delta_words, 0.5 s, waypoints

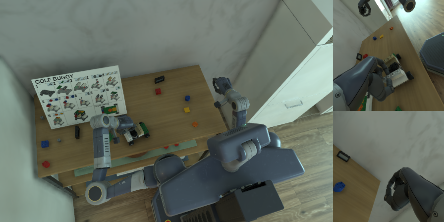R 370 1117 771, -14 87 48, -32 -50 80, 0, tips 17 40 105, 19 51 108, 7 44 67, -10 42 60, -22 40 55. L -107 1198 507, 0 100 0, -86 0 -52, 4, tips 18 -33 106, 20 -59 109, 6 -45 63, -10 -42 56, -22 -41 51. Base. Camera 1268, 8 88 47, 100 -9 0

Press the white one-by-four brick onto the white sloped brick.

R right 0t501502499i501498500m500500500r500500500l501500500 L right 4 down 4 away 4 tipaway 1 ccw 3 close 3t501487493i501514491m500500500r500500500l500500500 B500500500
